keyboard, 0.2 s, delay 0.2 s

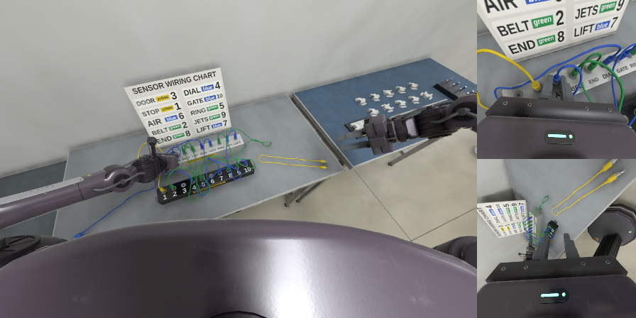R 366 458 325, -65 73 22, 54 64 -54, 28. L -292 613 371, 6 70 71, 100 0 -8, 14. Base. Head 0 60. Camera 708, 0 87 49, 100 0 0

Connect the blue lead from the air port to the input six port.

L> r1 s1 z15
